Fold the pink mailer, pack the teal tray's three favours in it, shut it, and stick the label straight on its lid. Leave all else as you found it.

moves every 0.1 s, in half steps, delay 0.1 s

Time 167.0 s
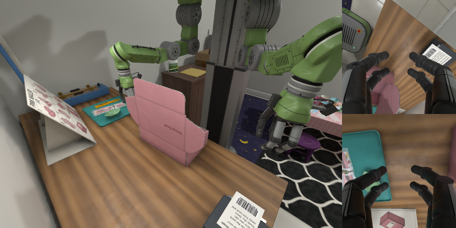C532 R446601441501600501567501426045t518470647i518531646m482530647r482470647e505546497 L574578335488599502477499403037t518526646i518473646m482473647r482526646e597538410

R463502554
R462502553
R462502553
R462500553
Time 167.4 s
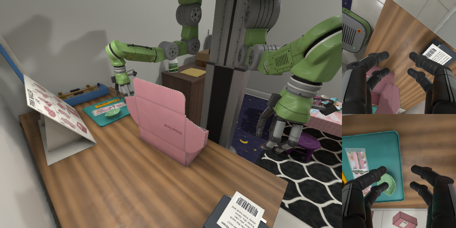C532 R438601451501600501567500426045t518470647i518531646m482530647r482470647e503547499 L573578335488599502477499403037t518526646i518473646m482473647r482526646e597538410

R463500554
R463502554
R463500551499502501500
R463500551
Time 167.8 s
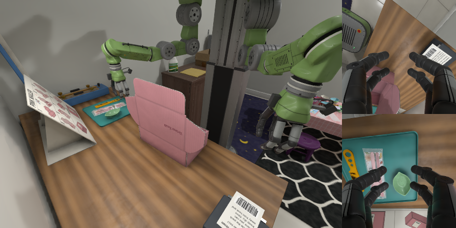C532 R430601461501600501567500426045t518470647i518531646m482530647r482470647e499547503 L573578335488599502477499403037t518526646i518473646m482473647r482526646e597538410

R463500554
R463500554
R463502551500500500500
R463500551
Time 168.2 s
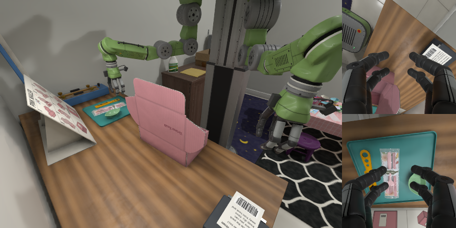C532 R421601472500600500566500425045t518470647i518531646m482530647r482470647e495546506 L573578335488599502477499403037t518526646i518473646m482473647r482526646e597538410

R463500551
R463500551
R466500551499500501500
R466500551
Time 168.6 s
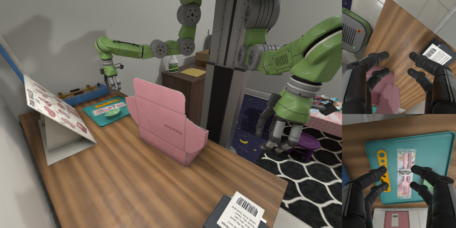C532 R412600483501600500566499425045t518470647i518531646m482530647r482470647e489545509 L573578335488599502477499403037t518526646i518473646m482473647r482526646e597538410

R467500547
R481500532
hold
hold
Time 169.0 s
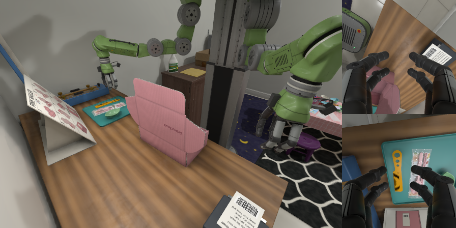C532 R405600492501600499567499425045t518470647i518531646m482530647r482470647e483544512 L573578335489599502477499403037t518526646i518473646m482473647r482526646e597538410

hold
hold
R506500503
R506498503
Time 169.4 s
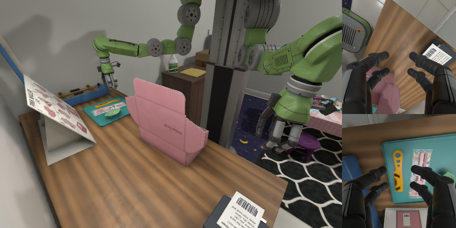C532 R405600492500600500567499425045t518470647i518531646m482530647r482470647e484544512 L573578335488599502477499403037t518526646i518473646m482473647r482526646e597538410

hold
hold
hold
R506532500t501502500i500498500m500497500r500503500e472498482
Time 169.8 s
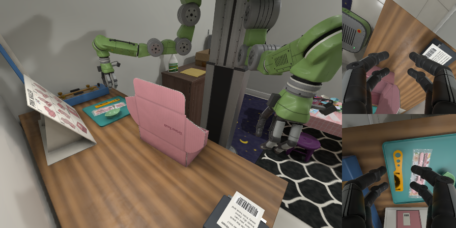C532 R405600492500600500566499425045t518470647i518531646m482530647r482470647e484544512 L573578335489599502477499403037t518526646i518473646m482473647r482526646e597538410

R504564499500498500500t501506498i500492498m500492498r500508498
R503580497t500501500i500499500m500499500r500501500
R503576497t500504499i500495499m500495499r500505499
R504566499500498503500t500500501i500500501m500501501r500499501
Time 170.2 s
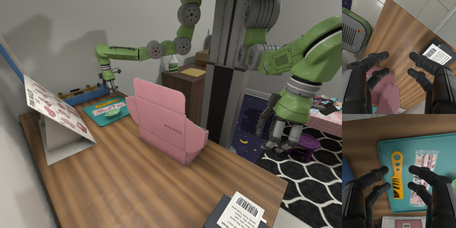C532 R405614491501600500567499426038t518473646i518527646m482526646r482474646e483549511 L573578335489599502477499403037t518526646i518473646m482473647r482526646e597538410

R506552500t500502500i500497500m500496500r500503500
R507544502t500499501i500501501m500502501r500498501
R507538502
R506522503
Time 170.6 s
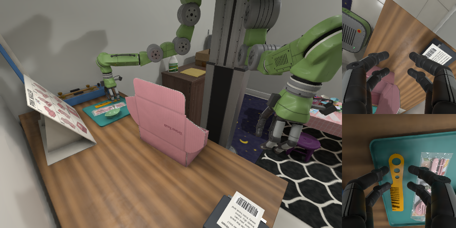C532 R405624490500600500568500427036t519474647i518525646m482525647r482475646e483552511 L573578335488599502477499403037t518526646i518473646m482473647r482526646e597538410

R506506503m500501500
hold
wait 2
R506504503m500501500
R506506503
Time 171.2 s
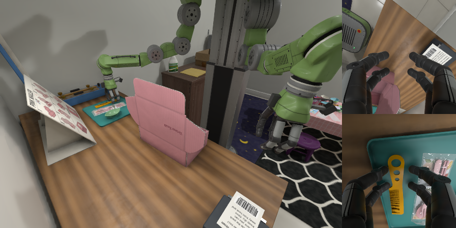C532 R405625490500600500568500427037t519473647i518526647m482526647r482474647e483553511 L573578335488599502477499403037t518526646i518473646m482473647r482526646e597538410

hold
Rt500503500i500497500m500498500r500503500
Rt500506500i500495500m500495500r500505500
hold
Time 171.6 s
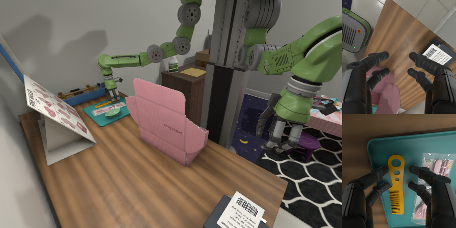C532 R404625490500600500568500427035t519475647i518525646m482526647r482474647e483553511 L574578335488599502477499403037t518526646i518473646m482473647r482526646e597538410

Rt500506500i500495500m500495500r500505500
Rt500506500i500495500m500495500r500505500
Rt500506500i500495500m500495500r500505500
Rt500506500i500495500m500495500r500505500
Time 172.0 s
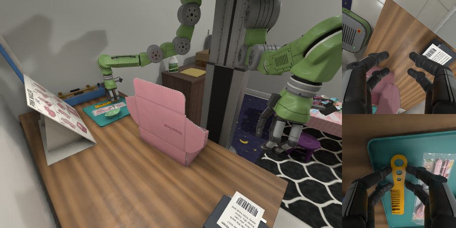C532 R404625490500600500568500427023t519481647i518520647m482519647r482481647e483553511 L573578335488599502477499403037t518526646i518473646m482473647r482526646e597538410

Rt500500499i500501500m500495500r500505500
Rt500500499i500501500m500495500r500505500
Rm500495500r500505500
Rm500495500r500500499
Ri500498499m500498499r500502499
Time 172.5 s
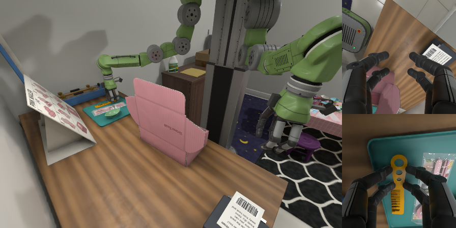C532 R404625490499600500568500427023t519481647i518520647m482515647r482485647e483553511 L573578335488599502477499403037t518526646i518473646m482473647r482526646e597538410

Rt500505498i500493498m500493497r500507497
Rt500506498i500491497m500492497r500510497
Rt500506498r500510497
Rt500504499i500493498m500491497r500510497
Rt500504499i500492497m500490496r500511496
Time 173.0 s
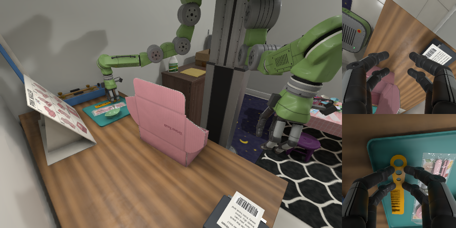C532 R404625490499600500568500426015t519486645i518517646m482513646r482486646e483553511 L574578335488599502477499403037t518526646i518473646m482473647r482526646e597538410

Ri500490497m500489496r500513496
Rt500505498i500489496m500487495r500514495
R506500503500500500500
R506494503
R507486502
R507476502t500503499i500494498m500491496r500509496
R506468503
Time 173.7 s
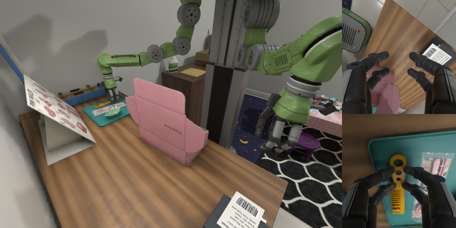C532 R405623490499600500568500426015t518485645i518516645m482513647r482486646e483553511 L573578335489599502477499403037t518526646i518473646m482473647r482526646e597538410

R506454503
R506448503
R506466503
R506490503t500505498i500492497m500489495r500511495
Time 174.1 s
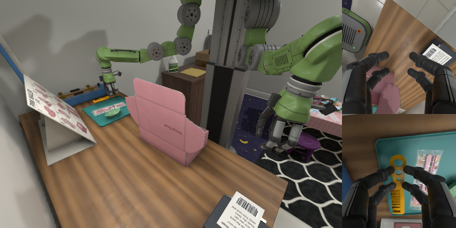C532 R405613490499600500568501427015t518485645i518516645m482513646r482486646e484549511 L573578335489599502477499403037t518526646i518473646m482473647r482526646e597538410

Ri500491497r500512495
hold
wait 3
R504500504
hold
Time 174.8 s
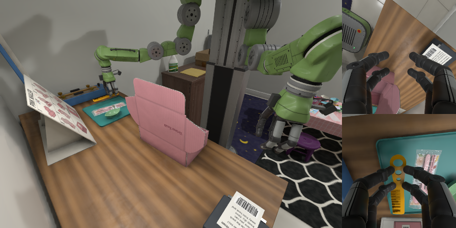C532 R405613490500600500568500427015t518485645i518516646m482513646r482486646e484549511 L573578335489599502477499403037t518526646i518473646m482473647r482526646e597538410

Rt500506498i500490497m500488495r500513495
hold
Ri500490496
R511482500e475474482
